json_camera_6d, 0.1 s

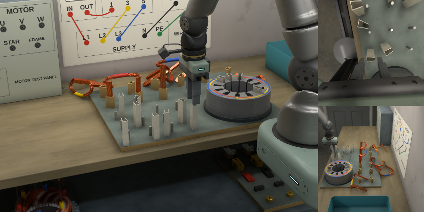R 98 -25 1519, 2 91 42, -32 -40 86, 31. Base. Camera 1532, -2 -91 -42
{"arm": {"position": [0.098, -0.025, 1.519], "rotation": [-0.946, 0.153, -0.285, -0.323, -0.395, 0.860], "gripper": 0.031}, "base": [0.000, 0.000, 0.000]}

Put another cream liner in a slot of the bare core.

{"arm": {"position": [0.099, -0.019, 1.522], "rotation": [-0.943, 0.156, -0.293, -0.331, -0.386, 0.861], "gripper": 0.031}, "base": [0.000, 0.000, 0.000]}
